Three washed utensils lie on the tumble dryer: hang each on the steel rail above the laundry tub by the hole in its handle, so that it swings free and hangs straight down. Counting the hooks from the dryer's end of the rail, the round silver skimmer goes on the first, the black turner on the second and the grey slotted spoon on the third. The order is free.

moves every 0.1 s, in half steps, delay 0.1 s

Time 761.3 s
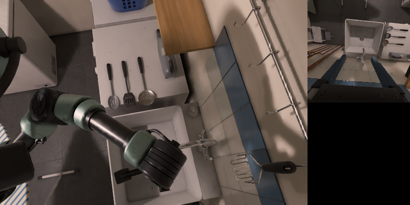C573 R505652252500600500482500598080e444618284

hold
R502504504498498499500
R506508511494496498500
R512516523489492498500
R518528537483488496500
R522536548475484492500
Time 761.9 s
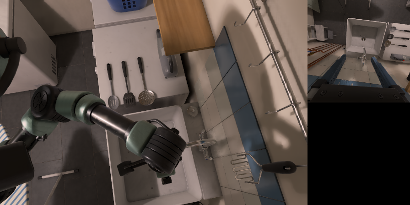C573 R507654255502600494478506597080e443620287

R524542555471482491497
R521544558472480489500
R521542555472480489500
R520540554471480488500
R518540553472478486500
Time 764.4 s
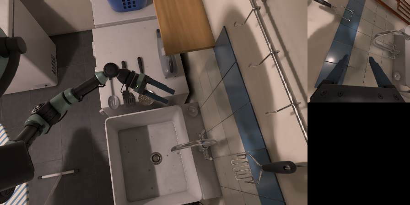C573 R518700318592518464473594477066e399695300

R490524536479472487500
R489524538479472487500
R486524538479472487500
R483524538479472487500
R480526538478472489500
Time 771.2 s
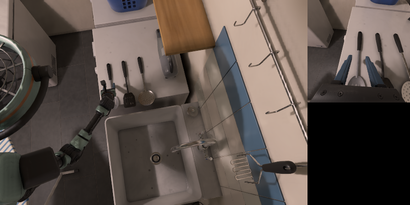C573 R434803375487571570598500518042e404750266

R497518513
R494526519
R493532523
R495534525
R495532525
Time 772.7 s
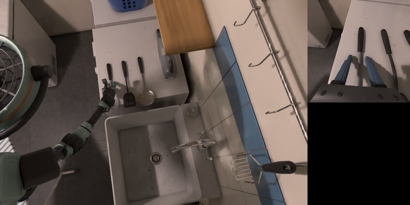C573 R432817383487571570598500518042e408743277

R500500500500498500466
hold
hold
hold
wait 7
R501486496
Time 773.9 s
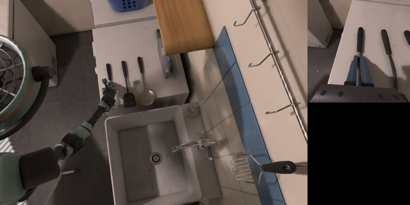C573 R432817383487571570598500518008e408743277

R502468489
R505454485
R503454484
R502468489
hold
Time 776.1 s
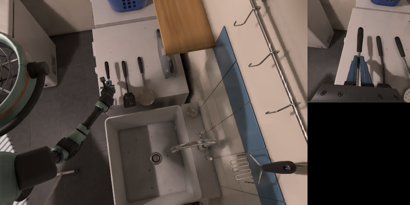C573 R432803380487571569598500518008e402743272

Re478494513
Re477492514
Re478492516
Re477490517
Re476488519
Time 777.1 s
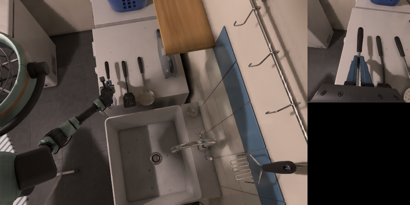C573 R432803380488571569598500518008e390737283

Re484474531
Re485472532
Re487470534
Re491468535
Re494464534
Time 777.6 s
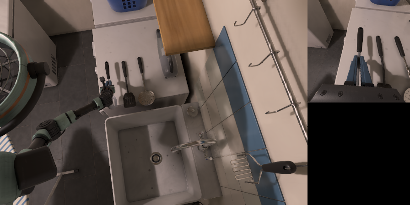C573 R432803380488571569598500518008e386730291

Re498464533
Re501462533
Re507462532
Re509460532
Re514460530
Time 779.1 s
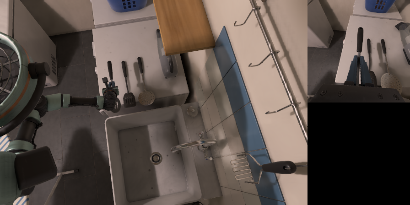C573 R443778367488571569598500517008e383700311

R529412445
R536412449
R540412453
R543410456
R545412457
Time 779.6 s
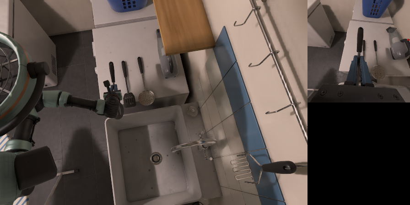C573 R451754352488571569598500517008e386691314

R545412457e550440509
R542412457503500500500e554408507
R544410458504500501500
R545410457504502501500e561392487
R547412458503508500500e549380479
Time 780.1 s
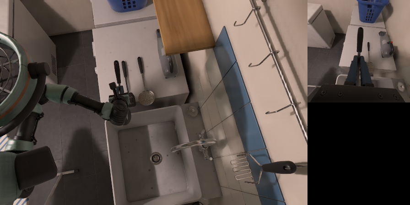C573 R462731341488570570598500517008e399674315

R548410460503518500500e528414479
R547416461503528500500e510448485
R546420465503534500500e498458487
R546422465503536500500
R547422464503536500500e492476493
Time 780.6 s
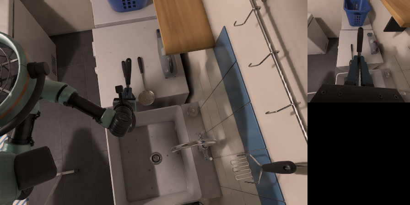C573 R476705329502568574600499498008e406652311

R547422464503538500500
R546424465504538498500
R544422464504536498500
R545422463504536498500e497488495
R547422461504538498500e504504501
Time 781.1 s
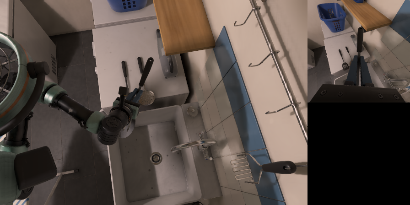C573 R489683319528566570593500463008e404645308

R547424461503538497500e507504501
R545424463503536497500e517512502
R545422460503536497500e534532506
R545422460504538498500e549542505
R545424460504538498500e555536497
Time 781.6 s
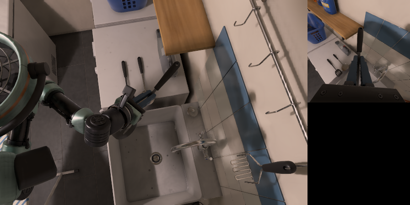C573 R500664309550563559576499435008e408648309

R544426461503536497500e553522490
R544424458503536497500e551508483
R544422458503538497500e551500478
R544422458503538497500e550492472
R544420458503536497500e550482466
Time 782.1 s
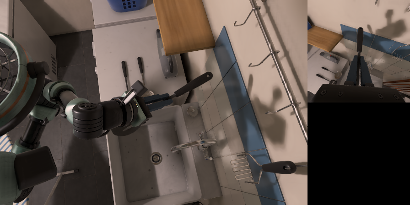C573 R514641296571561536545500411008e423653305

R543420456501534498500
R542422457500528497500e540456453
R538424462500520497500e547462443
R529444472501510498500e544472446
R518464482501504498500e531484458
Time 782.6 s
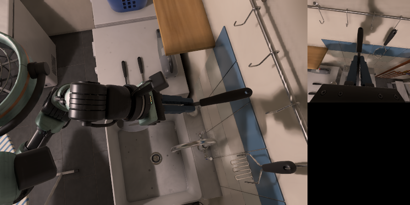C573 R525619285579560514518499402008e437643292

R509482492e517492477
hold
R499498502
hold
hold
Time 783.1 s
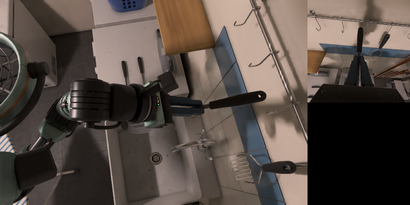C573 R528614282579560513516500401008e441641286

R513504488
R524508476
R529510469
R528512471
R518516482
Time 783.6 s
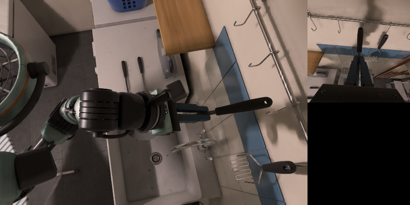C573 R531615279579560513516500401008e443641283

R507518492
R501522498
R502524501
R502522501
R500520500
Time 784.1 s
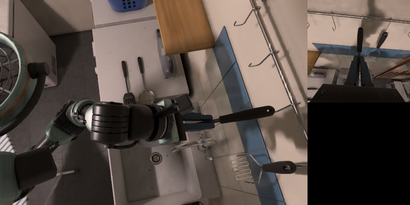C573 R535621275579560513516500401008e445645284

R500512500
hold
hold
R502512501501498493500
R506522502503498484500
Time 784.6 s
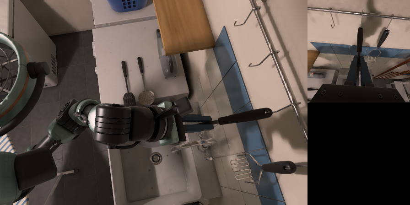C573 R535624275580559512516500401008e445648286

R509532505505500475500
R510536503506500471500
R514536502505500470500
R516534503505500470500
R519534503505500470500
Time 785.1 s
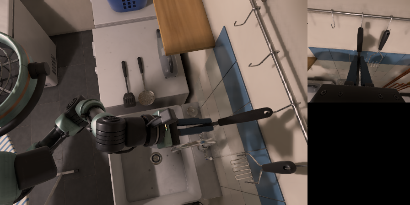C573 R538632276591538515516500401008e443667295

R520534504503500469500
R523532504503500469500
R523530504506500468500
R525528505506500468500
R529526506506500468500
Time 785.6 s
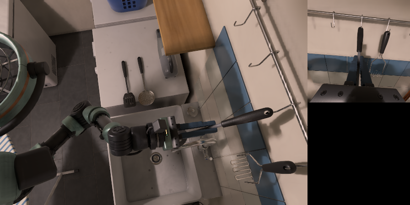C573 R544641277598508516516500401008e438690298

R529524506505498467500
R530522508503498469500
R533518507506500468500
R533516507506500468500
R535512509505500467500
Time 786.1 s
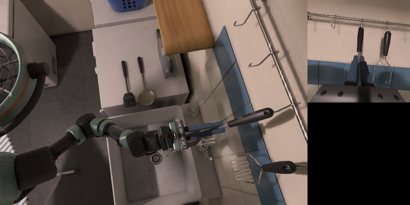C573 R551647278597480516517500401008e436710290

R535510509506500468500
R532506509506498471500
R528498508502498473500
R525498505503500479500
R518498507503498484500
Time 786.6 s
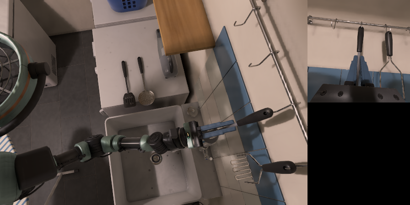C573 R562652279585449514516500401008e442723270

R516500506502498489500
R516502503501498490500
R509504502
hold
hold
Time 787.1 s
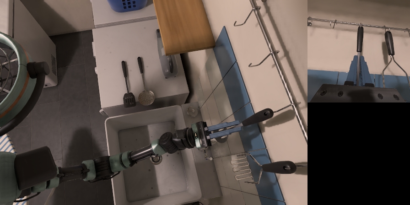C573 R566652280579440512516500401008e450722251

hold
R500500503501500498500
R502500501501500498532
hold
hold
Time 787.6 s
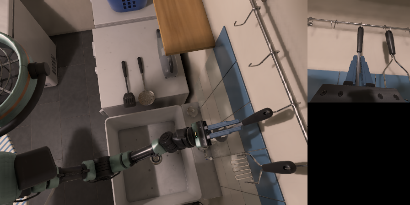C573 R566653281579440513517501401018e450722251

hold
hold
hold
hold
R489508501
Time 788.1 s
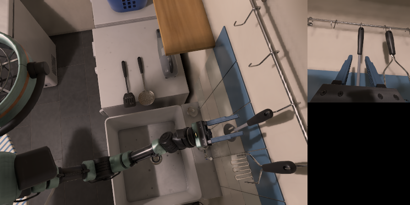C573 R566653280579440513517501401040e450722251

R475522502
R458540509499498502500
R441554520498492506500
R433562532497484513500
R434564540496476520500
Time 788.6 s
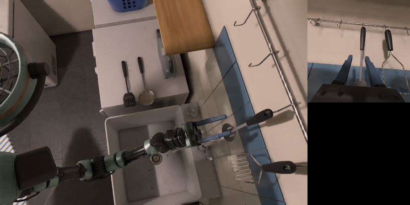C573 R557661283580442516519500402040e441731252

R437566546493474523500e422538541
R440568548490474523500e434532515
R443566548490474523500e446528498
R443564554489472522500e455524488
R443562557487472521500
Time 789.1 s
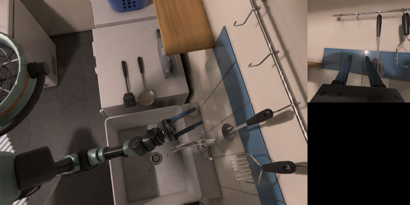C573 R541677294584459536540500408040e422742260

R443562557487472521500
R443564560486472519500
R442564561486472519500
R442562561483472520500
R444562562482472518500
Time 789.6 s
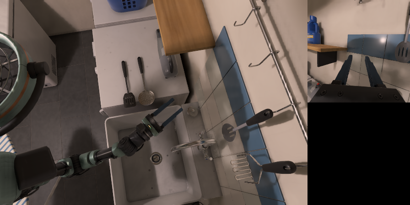C573 R523697311575484564565500424040e413746255

R444562562481472516500
R443562560481472516500
R443564560480470514500
R445564561480472514500
R445562561478472513500
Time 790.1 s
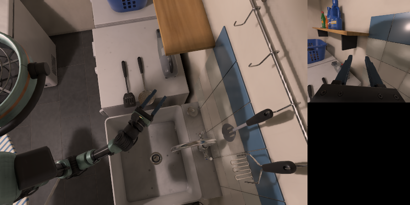C573 R508714328556507582583499444040e410747254

R442562561477472512500
R442564558477472512500
R443562557477472509500
R445562558475472508500
R445564558475472508500
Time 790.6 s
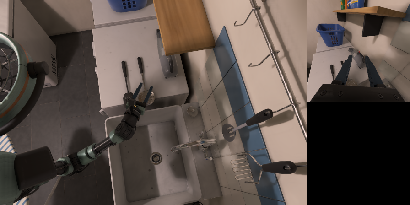C573 R492732345531531590595500468040e412746257

R443562557476472506500
R445562555476472503500
R446564554475472502500
R446564554475472502500
R447562555474472499500
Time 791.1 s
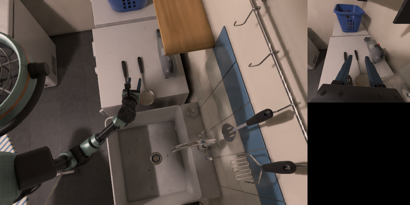C573 R477750361505553585600500494040e416742265

R449562553476474498500
R448562551479478497500
R451560550483482498500
R462548541490488499500
R475532529
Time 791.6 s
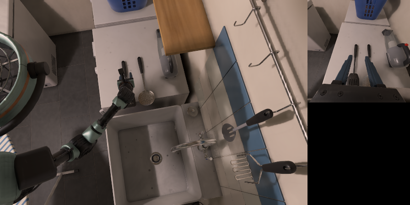C573 R464765374489569572599500516040e421735276

R487516515
R495504506
R499500502500500500500
R500500500
hold
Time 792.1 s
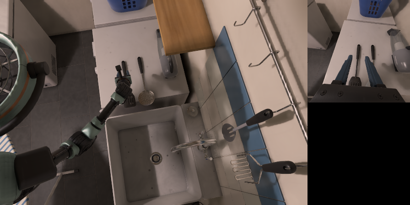C573 R459772380486571569598500520040e420734278

R501504498
R501516498e499516502
R500530500e497532503
R500542500e499540502
R500550500e500540500
R500546500e500540500
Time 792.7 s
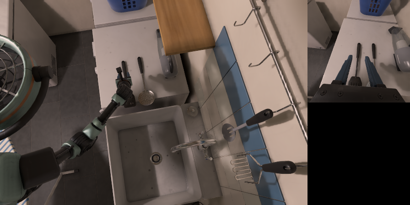C573 R459778380486571569598500520040e420740278

R500540500e500540500
R500538500e500540500
R500538500e500540500
R500540500e500540500
R500540500e500540500
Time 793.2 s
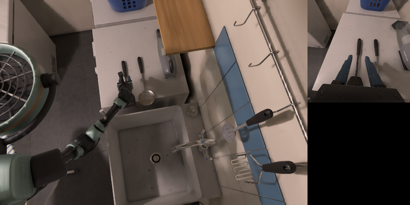C573 R459790380486571569598500520040e420751278

R500538500e500540500
R500540500e500540500
R500540500e500540500
R500532500e502540501
R500518500e502530501
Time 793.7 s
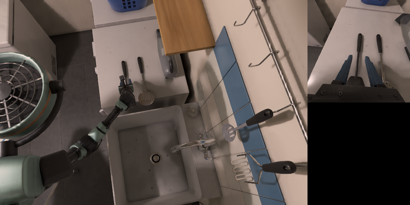C573 R459801380486571569598500520040e420762278

hold
hold
R500500500
hold
hold
